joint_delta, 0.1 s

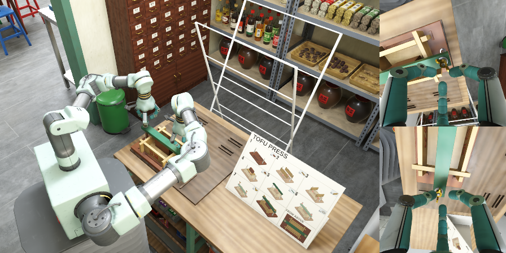R joints 101 -2 -94 74 -113 108 -133, 500 93 178, 0 0 -100, 100 -10 0, 29, tips 0 -22 146, 19 11 147, -19 11 147. L joints 80 61 -65 114 -140 136 119, 434 333 163, 0 0 -100, -48 88 0, 27, tips 0 22 133, 19 -11 133, -19 -11 133. Torso joints 350. Base. Camera 17 -775 1243, 37 62 -69, 86 -51 1

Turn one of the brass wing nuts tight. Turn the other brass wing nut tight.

R497501500502499498502499i500500499m500500500 L496501502500500498504501t500500500i500500500m500500500 B500500500
